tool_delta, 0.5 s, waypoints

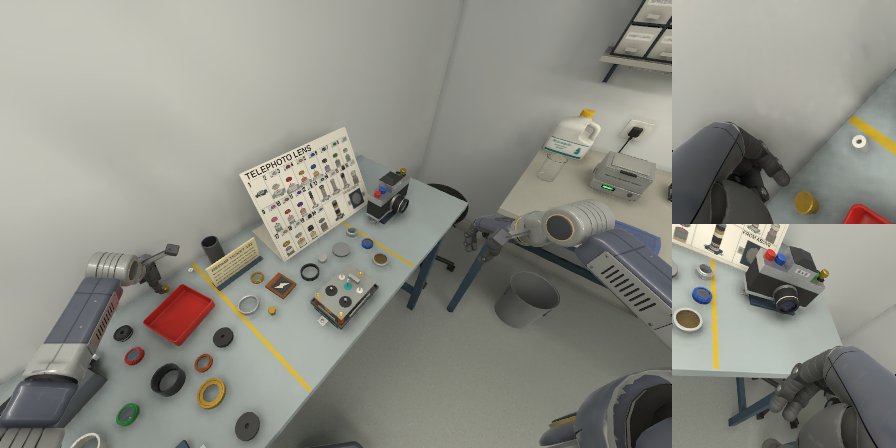R 339 510 411, 0 100 0, -24 0 97, 21, tips 14 29 124, 23 64 125, 7 65 125, -10 40 66, -21 39 60. L -495 651 417, 0 100 0, 57 0 -82, 23, tips 15 -20 124, 15 -72 125, 6 -43 74, -10 -40 66, -21 -39 60. Base. Camera 701, 0 71 71, 100 0 0

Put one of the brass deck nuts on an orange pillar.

R492497499500500496500t500500500i500500501m500500500r500500500l500501499 L502495507500500498503t500500500i499495500m500500500l499500499 B500500500
